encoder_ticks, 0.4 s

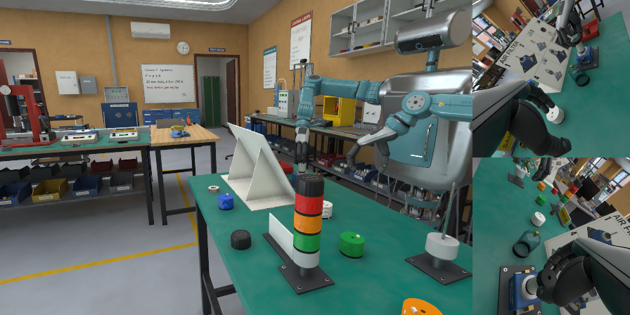R joints 116 52 -128 112 83 -28 14, 493 -187 119, -1 0 -100, 67 74 -1, 29, tips 15 25 124, 24 69 125, 6 69 124. L joints 85 53 -81 122 67 -59 27, 463 133 164, 0 0 -100, -71 71 0, 60, tips 15 -9 124, 21 -84 125, 4 -84 125. Torso joints 289. Base. Camera 1084 731 398, -29 -92 -25, -95 31 -2
3369,2641,593,3318,2993,1727,2206,29,15,25,124,24,69,125,6,69,124,3019,2654,1127,3438,2811,1376,2357,60,15,-9,124,21,-84,125,4,-84,125,289,0,0,2048

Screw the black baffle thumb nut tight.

3258,2650,741,3422,2611,1459,2808,14,17,38,121,23,64,124,6,64,123,3020,2655,1128,3438,2812,1375,2356,60,15,-9,124,21,-83,125,4,-84,125,288,0,0,2048
